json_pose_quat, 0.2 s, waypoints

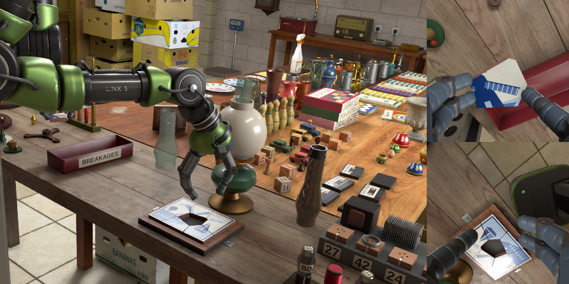R 314 -240 953, 0 0 -100, -98 21 0, 45, tips 0 -32 145, 12 30 146, -12 30 147. L 187 451 922, 0 1 -100, 95 -30 0, 52, tips 0 35 145, 12 -36 147, -12 -32 146. Base. Camera -172 -964 1380, 53 78 -34, 84 -53 9
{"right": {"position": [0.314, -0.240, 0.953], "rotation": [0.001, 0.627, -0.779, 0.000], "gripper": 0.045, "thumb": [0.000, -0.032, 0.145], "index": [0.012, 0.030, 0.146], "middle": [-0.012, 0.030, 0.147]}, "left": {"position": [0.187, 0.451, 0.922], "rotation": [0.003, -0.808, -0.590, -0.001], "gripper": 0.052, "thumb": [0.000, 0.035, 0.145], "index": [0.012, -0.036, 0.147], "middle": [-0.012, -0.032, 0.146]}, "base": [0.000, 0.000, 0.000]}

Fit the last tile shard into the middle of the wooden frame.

{"right": {"index": [0.012, 0.031, 0.146], "middle": [-0.012, 0.031, 0.147]}, "left": {"position": [0.240, 0.419, 0.979], "rotation": [-0.002, -0.886, -0.463, 0.000], "gripper": 0.037, "thumb": [0.000, 0.024, 0.143], "index": [0.012, -0.027, 0.146], "middle": [-0.012, -0.022, 0.145]}}
